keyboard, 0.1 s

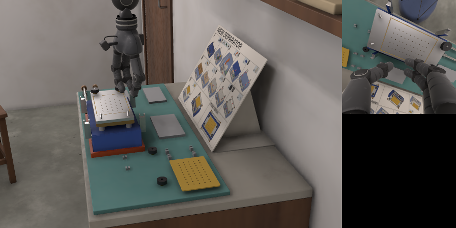R -131 491 1300, -1 100 0, -53 -1 85, 27, tips 0 -26 176, 15 24 178, -15 24 178. Base. Camera 650, -1 41 91, 100 2 0

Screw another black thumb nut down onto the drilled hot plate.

> d5 r1 s10 q9
